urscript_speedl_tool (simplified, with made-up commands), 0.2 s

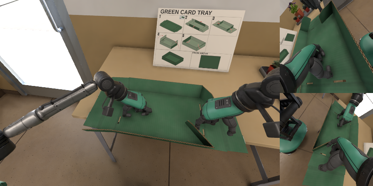R 230 408 202, 24 96 -10, -90 26 35, 53, tips 15 0 124, 15 93 125, 7 43 74, -10 40 66, -21 39 60. L -26 485 308, -4 100 1, -100 -4 -6, 25, tips 18 -19 106, 17 -74 105, 6 -44 74, -10 -40 66, -21 -39 60. Base. Head 10 40. Camera 1282, -2 74 67, 100 2 0

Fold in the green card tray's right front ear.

right: speedl(in_tool([0.090, 0.067, 0.009, 0.00, 0.00, 0.00]), a=5)
right: rq_move(114)
right: set_thumb([0.000, 0.000, 0.000])
right: set_index([0.000, 0.000, 0.000])
right: set_middle([0.000, 0.000, 0.000])
right: set_ring([0.000, 0.000, 0.000])
right: set_little([0.000, 0.000, 0.000])
left: speedl(in_tool([0.000, 0.000, 0.000, 0.00, 0.00, 0.00]), a=5)
left: rq_move(167)
left: set_thumb([0.003, 0.001, 0.005])
left: set_index([0.000, 0.000, 0.000])
left: set_middle([0.000, 0.000, 0.000])
left: set_ring([0.000, 0.000, 0.000])
left: set_little([0.000, 0.000, 0.000])
set_base([0.000, 0.000, 0.00])
set_head([0.00, 0.00])
